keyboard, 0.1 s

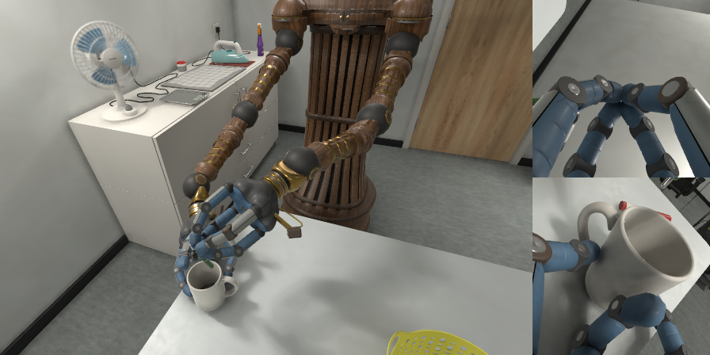R -163 609 385, 24 35 -91, -96 23 -16, 74, tips 0 -43 178, 140 0 160, 1 50 181, 26 0 114. L -139 413 339, -73 19 -65, 45 -58 -68, 4, tips 0 11 177, 12 2 176, -1 -12 177, -12 -2 177. Camera 647, -2 60 80, 100 4 0

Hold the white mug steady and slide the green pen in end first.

R> x15 L> a1 f8 k1 x4
